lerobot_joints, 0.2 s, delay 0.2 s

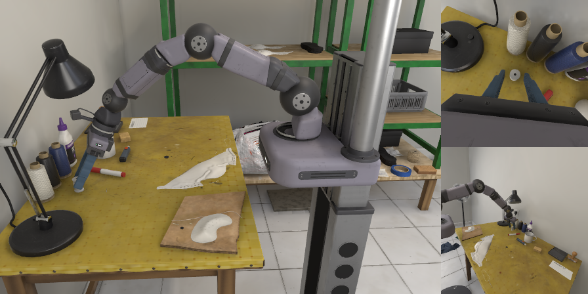R joints 9 55 74 29 26 -49, 704 -41 37, 48 14 -87, 28 -96 0, 54. Torso joints 744. Camera 317 886 563, -4 -91 -42, -100 5 0
{"j1.pos": 8.9, "j2.pos": 55.3, "j3.pos": 74.1, "j4.pos": 29.2, "j5.pos": 26.2, "j6.pos": -48.7, "grip.pos": 42, "t1.pos": 744.3}

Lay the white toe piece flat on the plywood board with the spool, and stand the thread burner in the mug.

{"j1.pos": 8.6, "j2.pos": 57.7, "j3.pos": 71.9, "j4.pos": 29.3, "j5.pos": 25.8, "j6.pos": -48.6, "grip.pos": 42, "t1.pos": 744.4}
